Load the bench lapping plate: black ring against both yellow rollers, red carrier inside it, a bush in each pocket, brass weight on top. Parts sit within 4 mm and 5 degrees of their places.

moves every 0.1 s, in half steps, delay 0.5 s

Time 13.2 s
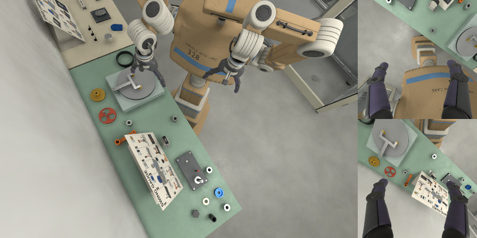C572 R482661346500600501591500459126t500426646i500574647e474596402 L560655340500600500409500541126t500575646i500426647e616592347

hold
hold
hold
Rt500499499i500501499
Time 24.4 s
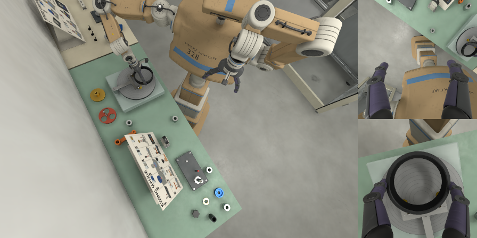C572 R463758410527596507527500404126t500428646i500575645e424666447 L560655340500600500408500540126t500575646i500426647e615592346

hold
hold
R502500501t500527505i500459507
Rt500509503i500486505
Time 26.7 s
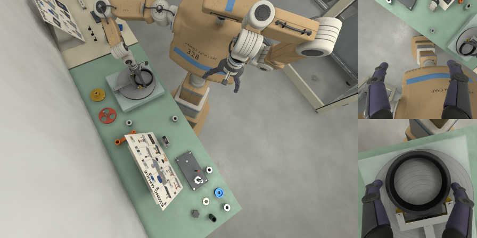C572 R462764410527596507527499404126t500417641i500582642e424669446 L560655340500600500408500540126t500575646i500426647e615592346

R454484442491464521500t500506500i500489500
R455490444488464521500t500509500i500489500e498488455
R454492442485462522500t500509500i500488500
R451492443485462522500t500508500i500489500
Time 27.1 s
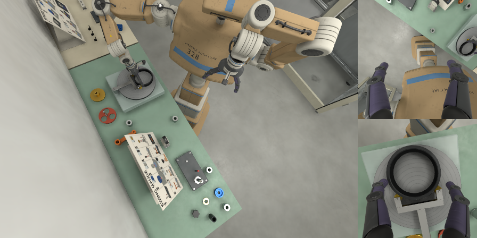C572 R458757406525597507531499405126t500427646i500573646e423665444 L560655340500600500408500540126t500575646i500426647e615592347

R453494444484464520500t500507500i500489500
R453494444482464519500t500507500i500488500
R453494444481464518500t500508500i500488500
R453494444480462515500t500509500i500488500
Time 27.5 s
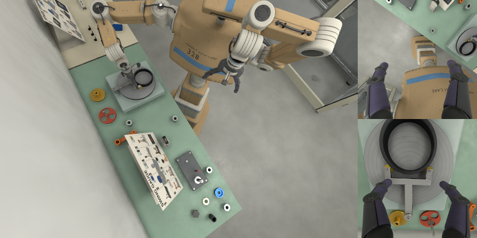C572 R448753394511599505552499415106t500435646i500558647e422664434 L560655340500600500409500540126t500575646i500426647e615592346

R450494444479462514500t500509500i500488500
R451496446477462512500t500509500i500488500
R451496446476462511500t500509500i500495500
R450494444474462510500t500511500i500494500
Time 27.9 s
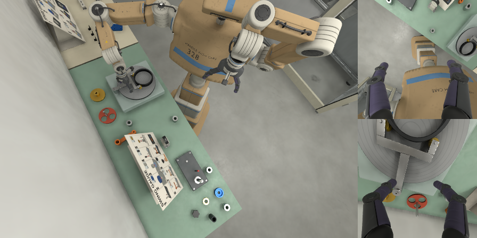C572 R437752382497600495573499432082t500446646i500544647e422663431 L560655340500600500408500540126t500575646i500426647e615592347

R449494446474464507500t500512500
R449496446474464507500t500513500
R447496445475464506500t500504499i500493498
R450498447476468504500t500511496i500483494
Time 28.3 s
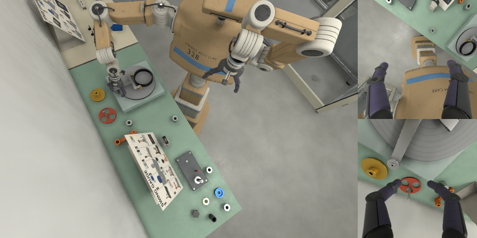C572 R425752368490597478590499457053t500458646i500528647e422664432 L560655340500600500408500540126t500575646i500426647e615592347

R453510450480476502500t500503500i500501500
R460526457489486501500
R476538473494494501500
R492542488
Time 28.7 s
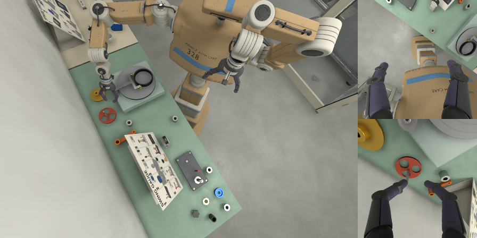C572 R415752357493592461598499480036t500470647i500523647e422665434 L560655340500600500408500540126t500575646i500426647e615592347

R501528498
R503510503
hold
R503496503
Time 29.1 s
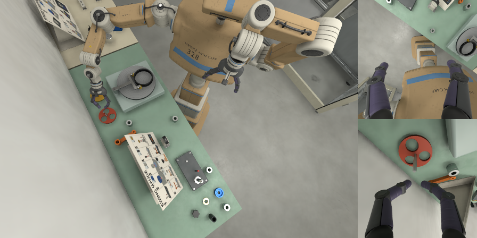C572 R405753345500586448600500500020t500479645i500515645e423669427 L560655340500600500408500540126t500575646i500426647e616592347

R504498501t500506500i500495500
R504514501
R504534501t500506500
R503544503t500506500i500495500
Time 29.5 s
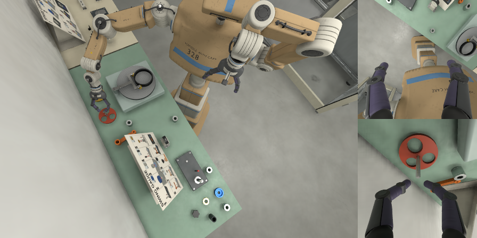C572 R402761343501585447600500502027t500478646i500522646e425673424 L560655340500600500409500540126t500575646i500426647e616592347

R503542503t500506500i500495500
R503524503t500506500i500495500
Ri500495500
Rt500503498i500496498
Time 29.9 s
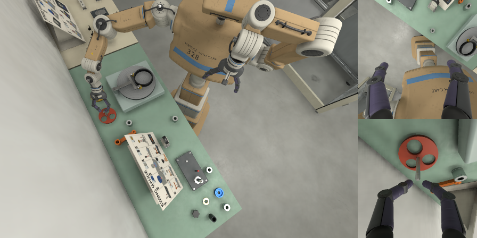C572 R402763343501585447600500502018t500483646i500518646e425674423 L560655340500600500408500540126t500575646i500426647e616592347

Rt500508496i500489495
Rt500513494i500482492
Rt500513494i500481492
Rt500513494
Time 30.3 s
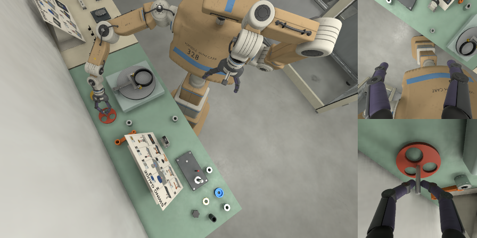C572 R402771343501585447600500502009t500489647i500514647e427679420 L560655340500600500408500540126t500575646i500426647e615592347

Ri500481492
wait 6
R503474503
R503448503
R506414505
R514392511500498500500
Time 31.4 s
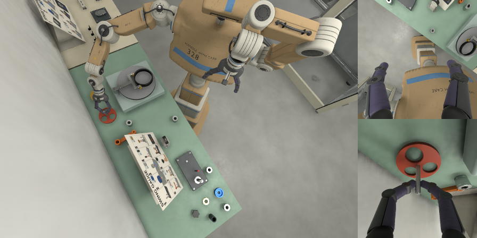C572 R402771343501585447600500502006t500490646i500513646e427679420 L560655340500600500408500540126t500575646i500426647e616592347

R529388531501492498500e485440554
R545396549501482498500e490444567
R562420570501474498500
R573448585501470498500
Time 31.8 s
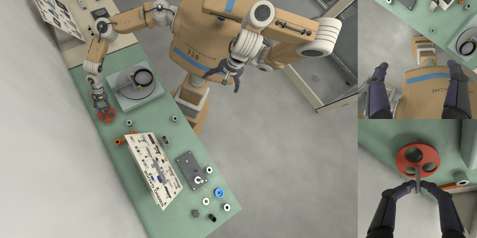C572 R402764343501585447600500501006t500490646i500513646e426676422 L560655340500600500408500540126t500575646i500426647e616592347

R583472595500468497500
R586488597500468497500
R587496599501466498500
R586498595501466498500
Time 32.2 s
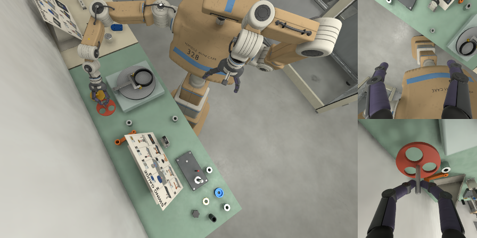C572 R407745348503585447600501507006t500490646i500513646e422664435 L560655340500600500408500540126t500575646i500426647e616592347

R587498599501466498500
R589498600501468498500
R587498599501468498500e536490570
R587498596500468497500
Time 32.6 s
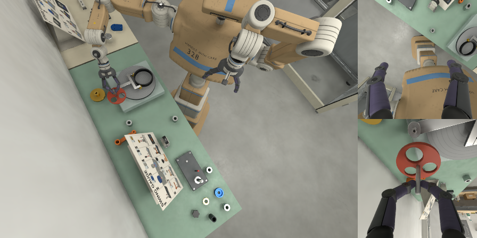C572 R425738369515585449595501530006t500490646i500513646e425660454 L560655340500600500408500540126t500575646i500426647e615592346

R584500593500472497500
R579506590501478498500
R555518562501488498500
R532528534
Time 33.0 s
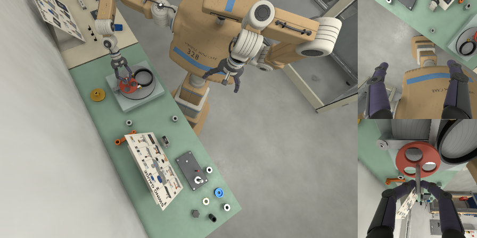C572 R440738387525585454588501548006t500490646i500513646e431657470 L560655340500600500408500540126t500575646i500426647e615592346

R514520514
hold
hold
hold
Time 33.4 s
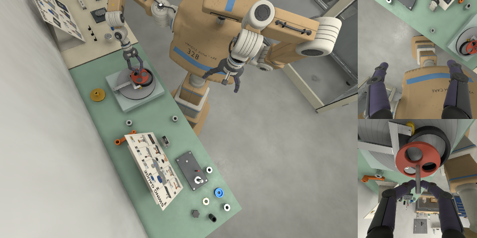C572 R459740408534585459576501565006t500490646i500513646e440653483 L560655340500600500408500540126t500575646i500426647e615592346

hold
hold
R502498501
hold
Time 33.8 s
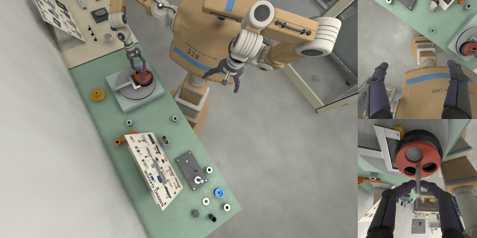C572 R461743410535585460576500565006t500490646i500513646e442653484 L560655340500600500408500540126t500575646i500426647e615592346

hold
R504498501
hold
hold
